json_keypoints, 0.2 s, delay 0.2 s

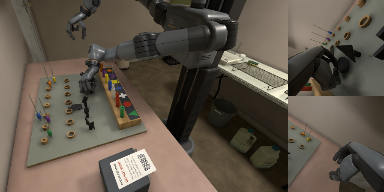R 559 -368 1026, 0 0 -100, 99 -11 0, 35, tips 17 21 124, 26 73 125, 6 72 125, -13 40 67. L 560 -35 840, -15 42 -90, -80 -58 -13, 1, tips 17 -32 107, 25 -56 109, 6 -44 69, -13 -41 61. Base. Camera 621 606 1315, -40 -69 -60, -90 43 10
{"right": {"points": [559.2, -367.8, 1146.4, 531.5, -364.8, 1026.5, 585.8, -370.7, 1026.3], "thumb": [16.7, 21.4, 123.8], "index": [25.9, 72.7, 124.6], "middle": [5.6, 72.3, 125.1], "ring": [-13.1, 40.0, 66.9]}, "left": {"points": [578.7, -84.5, 948.0, 552.2, -40.7, 839.0, 568.8, -28.7, 841.7], "thumb": [17.4, -32.5, 107.0], "index": [24.7, -55.7, 109.3], "middle": [5.6, -43.5, 69.1], "ring": [-13.3, -41.2, 61.3]}, "base": [0.0, 0.0, 0.000]}

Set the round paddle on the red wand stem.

{"right": {"points": [559.3, -367.9, 1146.3, 531.6, -364.9, 1026.4, 585.9, -370.8, 1026.1], "thumb": [16.8, 21.4, 123.9], "index": [25.6, 72.8, 124.6], "middle": [5.6, 72.4, 125.1], "ring": [-13.2, 40.0, 66.4]}, "left": {"points": [576.1, -77.8, 962.5, 549.5, -33.8, 853.6, 565.7, -21.9, 856.3], "thumb": [18.1, -34.9, 106.1], "index": [24.7, -53.4, 108.3], "middle": [5.6, -43.5, 69.7], "ring": [-13.2, -41.3, 61.3]}}
